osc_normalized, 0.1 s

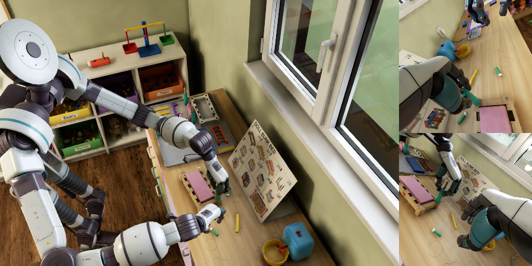R 779 -301 208, 11 14 -98, 61 77 18, 40, tips 22 27 153, 34 88 154, 9 88 154. L 796 -68 135, 0 0 -100, -76 64 0, 15, tips 21 -40 153, 34 -76 154, 9 -76 154. Base. Camera 843 -1106 1564, -8 70 -71, 100 6 -5

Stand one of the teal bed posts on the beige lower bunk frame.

[0.000, 0.000, 0.000, 0.000, 0.000, 0.000, 0.33, 0.000, 0.000, 0.000, 0.000, 0.000, 0.000, 0.000, 0.000, 0.000, 0.000, -0.001, 0.007, 0.000, 0.000, 0.000, 0.73, -0.003, 0.022, 0.003, 0.003, -0.022, 0.003, 0.000, -0.019, 0.003, 0.000, 0.000, 0.000]
